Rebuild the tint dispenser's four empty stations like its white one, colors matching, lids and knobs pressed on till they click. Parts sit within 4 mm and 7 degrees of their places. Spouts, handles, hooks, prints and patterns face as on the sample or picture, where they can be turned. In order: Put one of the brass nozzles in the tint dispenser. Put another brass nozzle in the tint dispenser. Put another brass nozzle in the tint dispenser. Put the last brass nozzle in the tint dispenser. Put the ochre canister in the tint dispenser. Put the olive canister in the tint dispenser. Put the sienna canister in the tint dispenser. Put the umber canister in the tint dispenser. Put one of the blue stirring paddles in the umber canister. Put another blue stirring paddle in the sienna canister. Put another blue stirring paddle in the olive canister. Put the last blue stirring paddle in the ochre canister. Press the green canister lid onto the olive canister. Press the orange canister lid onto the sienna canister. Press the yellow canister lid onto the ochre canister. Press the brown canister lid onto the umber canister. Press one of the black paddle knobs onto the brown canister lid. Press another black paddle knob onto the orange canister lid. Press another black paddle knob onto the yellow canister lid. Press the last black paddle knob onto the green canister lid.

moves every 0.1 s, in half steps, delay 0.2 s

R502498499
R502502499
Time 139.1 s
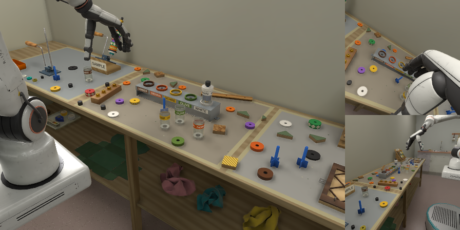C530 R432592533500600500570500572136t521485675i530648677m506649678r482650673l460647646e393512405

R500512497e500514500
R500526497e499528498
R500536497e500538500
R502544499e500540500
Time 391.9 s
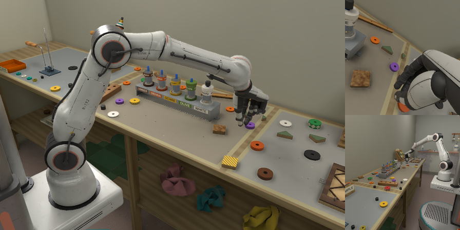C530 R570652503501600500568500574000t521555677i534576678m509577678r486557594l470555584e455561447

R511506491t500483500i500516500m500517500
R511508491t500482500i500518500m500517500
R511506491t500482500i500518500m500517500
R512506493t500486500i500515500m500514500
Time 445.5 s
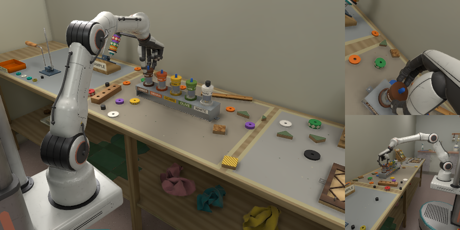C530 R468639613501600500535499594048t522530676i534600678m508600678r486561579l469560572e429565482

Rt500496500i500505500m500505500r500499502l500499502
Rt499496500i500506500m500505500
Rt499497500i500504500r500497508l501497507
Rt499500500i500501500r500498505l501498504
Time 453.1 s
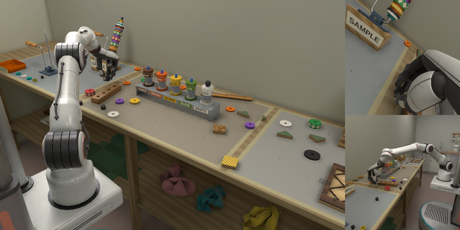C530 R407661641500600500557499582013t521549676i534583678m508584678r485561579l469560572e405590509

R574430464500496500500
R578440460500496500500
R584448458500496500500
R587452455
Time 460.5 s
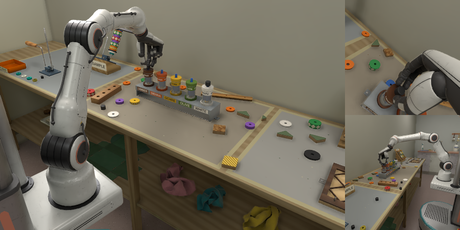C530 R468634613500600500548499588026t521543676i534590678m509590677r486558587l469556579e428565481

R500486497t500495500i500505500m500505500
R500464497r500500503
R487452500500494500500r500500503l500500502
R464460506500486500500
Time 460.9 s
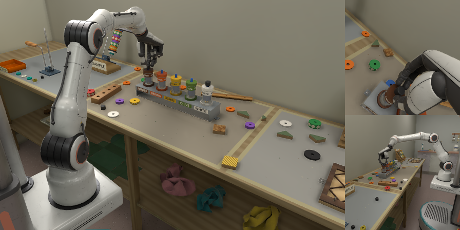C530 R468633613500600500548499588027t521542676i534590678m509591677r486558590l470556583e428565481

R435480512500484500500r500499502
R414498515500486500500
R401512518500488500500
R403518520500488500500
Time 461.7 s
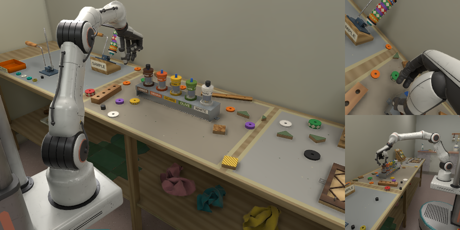C530 R439630619501600500533499595035t521538676i534595678m509595677r486557594l469556585e420565483

R403530517501492502500
R403530517500490500500
R405528520500490500500
R404530518501490502500
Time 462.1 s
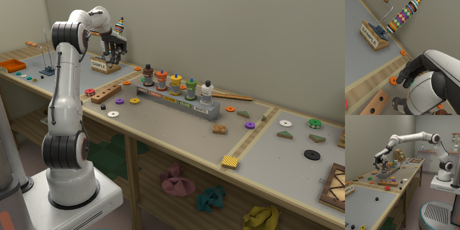C530 R417637624501600500527499596035t521538676i534595678m509595677r486557594l469556585e414567487

R404530518501492502500
R404528518501492502500
R404530518501492502500
R406532517501492502500
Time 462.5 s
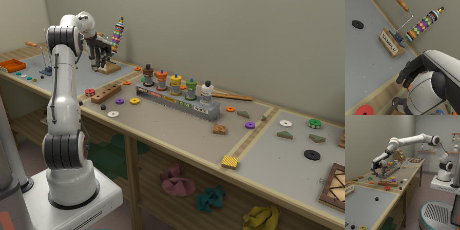C530 R399643628501600500521500598035t521538676i534595678m509595677r486557594l469556585e407572493

R407532519501492502500
R407534519501492502500
R409536517501490502500
R413538516503488500500
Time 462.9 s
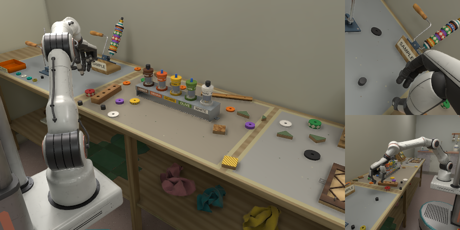C530 R378650633501600500515500599035t521538676i534595678m509595677r486557594l469556585e399580499

R429538514503488500500
R452532508501490502500
R475520504503492503500
R493506501
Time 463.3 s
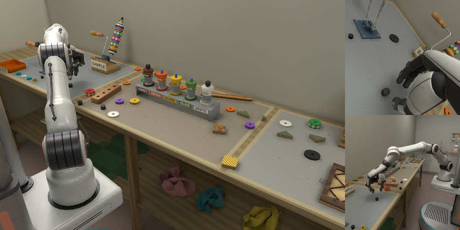C530 R356660637501600500506500600035t521538676i534595678m509595677r486557594l469556585e391590506

R502500499501500502500
hold
hold
R500514497
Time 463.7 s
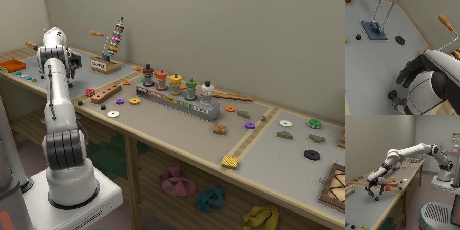C530 R353663638501600501502499600035t521538676i534595678m509595677r486557594l469556585e390592507

R500530497
R502538496
R502532496
R500522497
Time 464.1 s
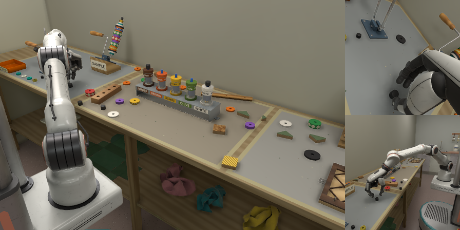C530 R353666638500600500503500600035t521538676i534595678m509595677r486557594l469556585e390593507

R500516497
hold
R502500499
hold
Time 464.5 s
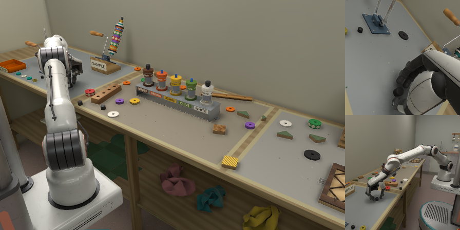C530 R353672638500600501503499600035t521538676i534595678m509595677r486557594l469556585e390594507

hold
R500498497t500502500i500498500m500498500
Rt500504500i500495500m500496500
Rt500504500
Rt500504500i500495500m500496500
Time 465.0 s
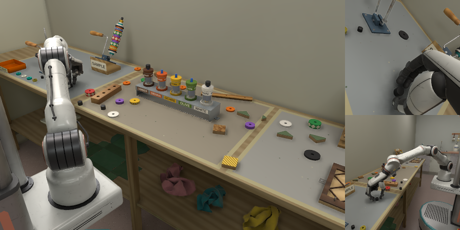C530 R353673638500600501503499600035t521539676i534594678m509594677r486557594l469556585e390594507

Rt500504500i500495500m500496500
Ri500495500m500496500
Rt500503500i500495500m500496500
Rt500504500i500495500m500496500
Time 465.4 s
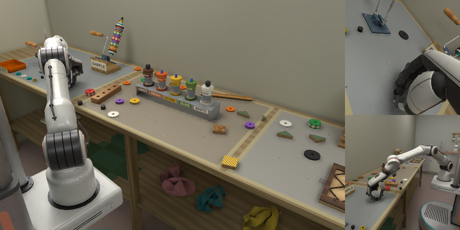C530 R353673638500600501503499600022t521544676i534587678m509589678r486557594l469556585e390594507

Ri500495500m500496500
Rt500499500i499500500m500496500
Ri499501499m500496500
Rt501508498i499495498m500499499r500500499l501500499
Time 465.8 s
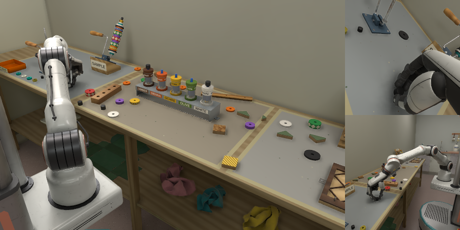C530 R353672638500600501503499600017t521546677i534583679m509584678r486557594l469556585e390594507

Rt501515496i499492498m500497498r500500496l501500496
Rt501516496
R500498497t501513496m500496498r500500496l501501496
Ri499492498r500500496l501501496
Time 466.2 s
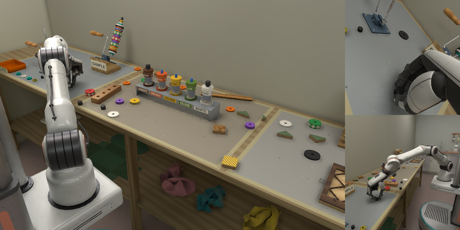C530 R353673638500600501503499600015t521547676i534583678m509583677r486557593l470556584e390594507

Rt502512497r500500496
Rr500501496l500501497
Rr500501496l500501497
hold
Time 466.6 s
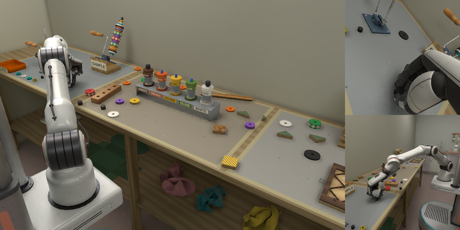C530 R353672638500600501503499600014t521547676i534582679m509583677r486557587l470557578e390594507

Rr499501496l500501497
hold
hold
Ri498492497r500502498l500501498
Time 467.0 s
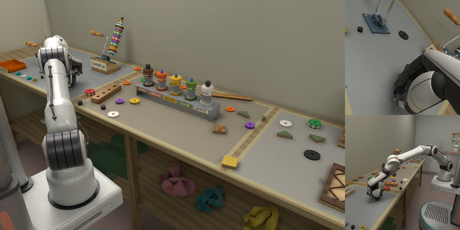C530 R353672638500600501503499600014t521547676i534582679m509583677r486558582l470558574e390594507

hold
hold
Rr499502499
hold
hold
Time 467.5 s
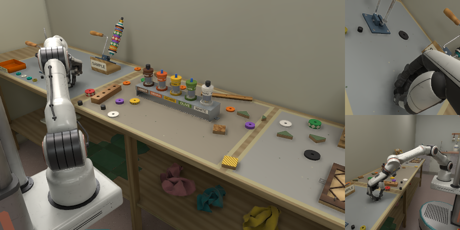C530 R353673638500600501503499600014t521547676i534582678m509583677r485561579l469560572e390594507

hold
R506480495
R517460492
R543446486t503513496
R570446479500498500500
R587446474t503514496i498491497m500495498
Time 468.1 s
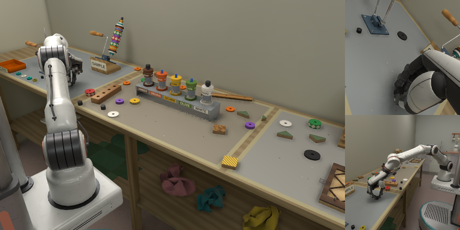C530 R354670638500600501503499600014t521547676i534582678m509583677r485561579l469560572e391591506

R591450470t502514496i498490497
R590454471t502516495i497489496m500494497
R594456473t502517495
R594454473
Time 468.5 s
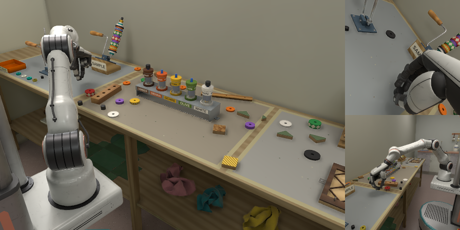C530 R369659633500600502502498600014t522548676i534582678m509583677r485561579l469560572e400579499

R593458471
R593458471
R593458471
R594458470
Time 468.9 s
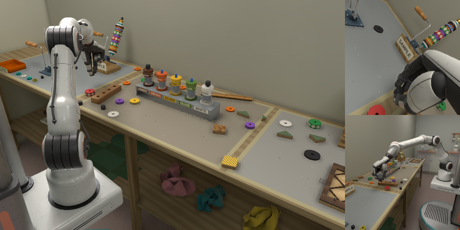C530 R392649627500600502502498600014t521548676i533582678m509583677r485561579l469560572e408570491

R594458470
R594458470
R591458473497498500500
R593460471
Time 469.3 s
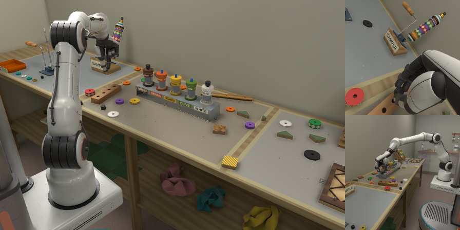C530 R410641621500600501502499600014t521548676i533582678m509583677r485561579l469560572e415565484

R593460471
R594456470
R593458471
R593460471
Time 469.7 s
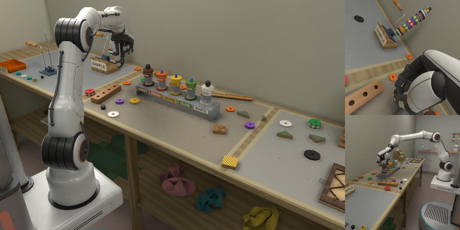C530 R433632615500600501501499600014t521548676i533582678m509583677r485561579l469560572e422563479

R596464469
R596466469500500500500
R597472470
R599480469
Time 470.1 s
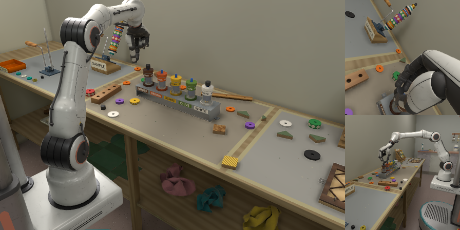C530 R454623609500600501501499600014t521548676i533582678m509583677r485561579l469560572e428562477

R597492470
R591514473
R575538475499498498500i498488495m500495498
R547546482
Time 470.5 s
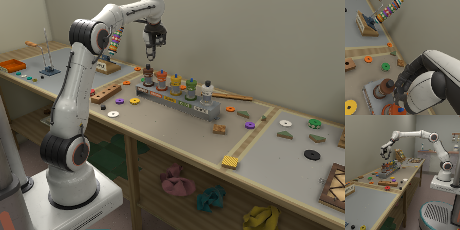C530 R475619602500600501500499600014t521548676i533582678m509583677r485561579l469560572e435563477

R519540492
R503522497
R500506497502502499500
hold
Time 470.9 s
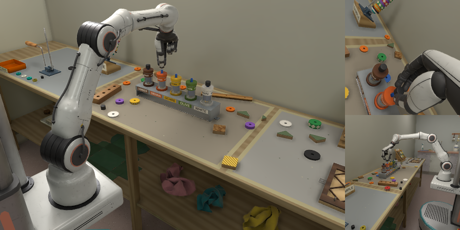C530 R486627599500600500499500600014t521548676i534582678m509583677r485561579l469560572e439565477

hold
R499504498
R499510498
R499512498
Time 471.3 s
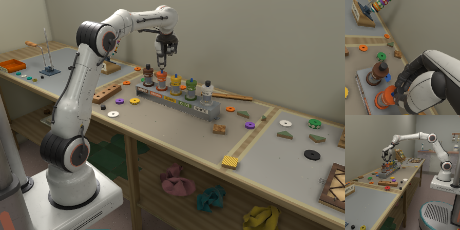C530 R486629599500600501500499600014t521548676i534582678m509583677r485561579l469560572e439565477

R499512496
R499512496
R500510497
hold
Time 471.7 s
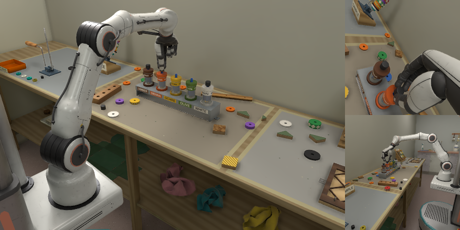C530 R486632599501600500500500600014t521548676i534582678m509583677r485561579l469560572e439565477

hold
R500506497t504521494i497487496m499493498
R500510497t505532488i496481493m499488495r500500501l501500501
R500512497t506534487i496480492m499487494
R500516497t506535487i496479492m499487494r500501500
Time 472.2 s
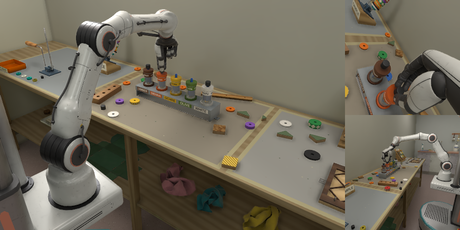C530 R486633599501600501500499600014t521548676i534582678m509583677r485561579l469560572e439565477

R500518497
R499520496l500500499
R500524497
R500528497
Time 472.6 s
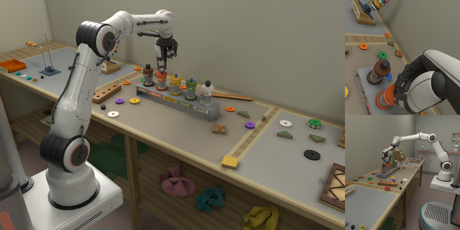C530 R486633600501600501500499600012t522549676i534582678m508582677r486561580l469560573e439565477

R500530497t504534486i496481493m500486493
R500532497
R500536497
hold
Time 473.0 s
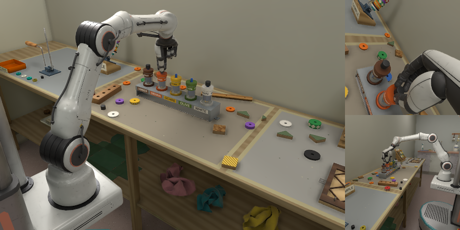C530 R486634600501600502500498600012t522549676i534582678m508582677r486561580l468560572e439564477

R500530497
R500524497
R500514497
R500506497
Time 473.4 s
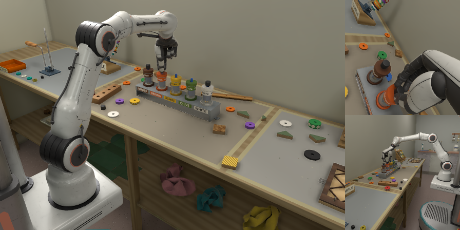C530 R486634600501600502500498600012t522549676i535582678m508582676r486561580l468560572e439565477

R500498497
R499488496
R499480496
R500476497t503528490i496484494m500488495r500500499
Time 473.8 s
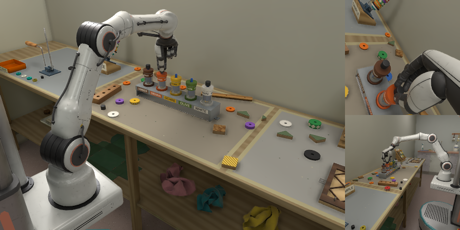C530 R486633600501600501500499600012t522549676i535582678m508582677r486561580l468560572e439565477

R500484497t502524492i497486495m500490496
hold
hold
hold
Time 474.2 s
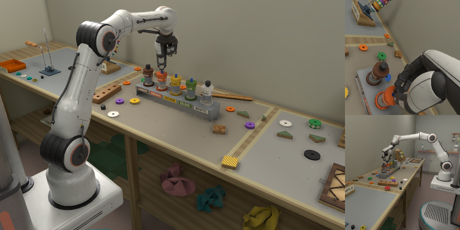C530 R486630599501600501500499600012t521549676i535582678m509582677r486561579l468560572e439565477

hold
hold
hold
R500500497
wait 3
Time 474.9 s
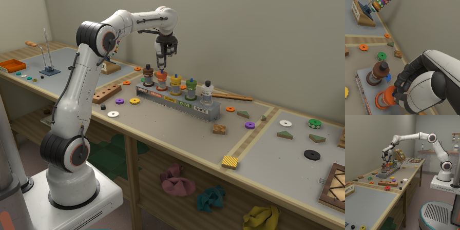C530 R486630599501600501500499600012t521549676i535582678m509583677r486561579l468560572e439565477

R499504496500502500500
R497512497500506500500
R497516497
R500514497t504524492m499489495
R500508497
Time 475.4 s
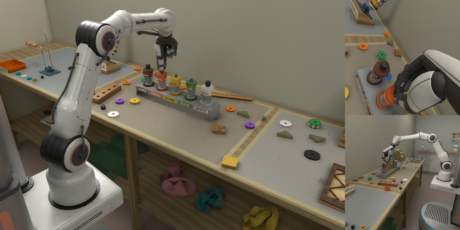C530 R486632599500600500502500600012t521549676i535582678m509583677r486561579l468560572e438564476

Rt504526491
Rt504530489i496484494m500487494
Rt505533487i495482493m500485493
Rt504526491i496486495m500488495
Rt501509497i499495498m499496498
Rt500499500i501500500m499501500
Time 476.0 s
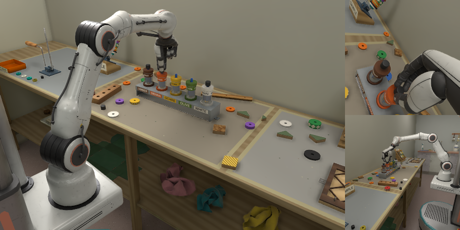C530 R486633599501600501503499600012t521549676i535582678m509582677r486561579l468560572e438564476

Rt500499500i500501500m500501500
Rt500498500i500502500m500502500
Rt500498500i500503500m500503500
Rt500495500i500507500m500506500r500499502l500499502
Rt500495500i499507499m501507500
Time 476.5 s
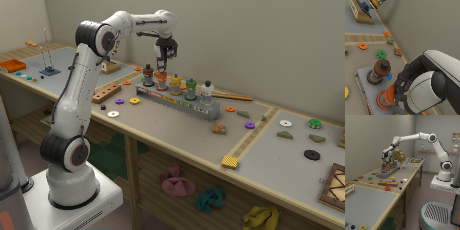C530 R486634599501600500503499600017t521546676i535585679m508584677r486561579l468560572e438564476

Rt500498500i499504499m501504500r500497508l501497507
Ri499501500m501501501r500498505l502496506
Ri499499500r500498509l502498508
Rr500499507l501499505
